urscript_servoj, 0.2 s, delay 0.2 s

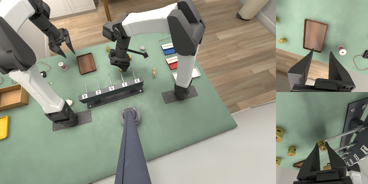R joints 46 17 101 55 66 -45, 270 -28 51, -21 36 -91, -98 -7 20, 24. L joints 3 26 76 79 81 10, 398 250 105, -3 -15 -99, -13 98 -14, 51. Camera -105 -14 619, 36 -9 -93, -24 -97 0
servoj([0.7979, 0.2995, 1.7597, 0.9573, 1.1580, -0.7804]) # right
rq_move(172) # right
servoj([0.0485, 0.4623, 1.3340, 1.3717, 1.4193, 0.1745]) # left
rq_move(82) # left

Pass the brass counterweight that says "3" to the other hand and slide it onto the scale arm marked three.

servoj([0.7154, 0.3196, 1.5949, 1.0281, 1.1673, -0.8223]) # right
rq_move(206) # right
servoj([0.1070, 0.4175, 1.3707, 1.3166, 1.2364, 0.4040]) # left
rq_move(102) # left
